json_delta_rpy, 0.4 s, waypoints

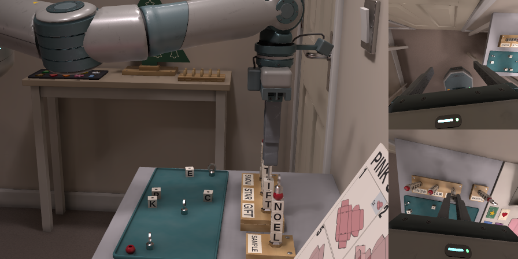R 703 -524 132, 0 0 -100, -14 -99 0, 17. L 691 -3 314, 0 0 -100, 0 -100 0, 128. Camera 485 -1440 468, 8 95 -29, 100 -9 0

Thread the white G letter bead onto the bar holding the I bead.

{"right": {"position": {"x": -0.4, "y": 0.1, "z": -29.6}, "grip": 0.00}, "left": {"position": {"x": -0.1, "y": -0.1, "z": 0.0}, "rotation": {"roll": -0.1, "pitch": -0.1, "yaw": 0.0}}}
